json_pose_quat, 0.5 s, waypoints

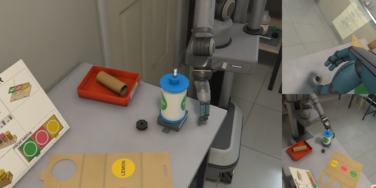R 507 23 45, 0 0 -100, 98 20 0, 43, tips 13 12 104, 20 67 105, 6 67 105. Base. Camera 1316 75 831, -71 -23 -66, -29 96 -3
{"arm": {"position": [0.507, 0.023, 0.045], "rotation": [0.002, 0.634, 0.773, 0.000], "gripper": 0.043, "thumb": [0.013, 0.012, 0.104], "index": [0.020, 0.067, 0.105], "middle": [0.006, 0.067, 0.105]}, "base": [0.000, 0.000, 0.000]}

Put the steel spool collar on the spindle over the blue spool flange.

{"arm": {"position": [0.507, 0.023, 0.014], "rotation": [0.002, 0.635, 0.773, 0.000], "middle": [0.006, 0.068, 0.105]}}
